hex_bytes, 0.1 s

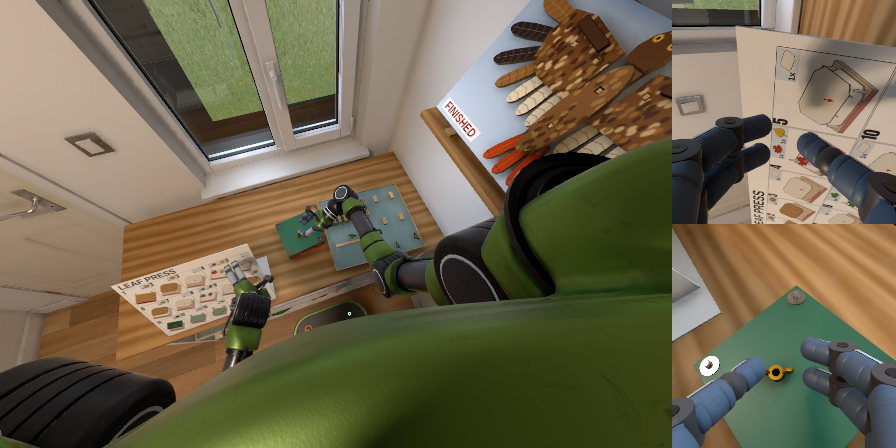R -140 848 393, -74 67 8, 17 8 98, 25, tips 0 -22 146, 12 20 147, -12 20 147. L -327 721 176, -60 37 71, 13 92 -37, 18, tips 0 18 146, 12 -17 146, -12 -17 147. Base. Head -20 64. Camera 1771, 0 90 43, 100 0 0

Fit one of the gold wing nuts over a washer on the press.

81B80780A77B75B92DCAD8008008008008008008008008007FE8007FC800800800DC0800800800800800800800800800800800800800800
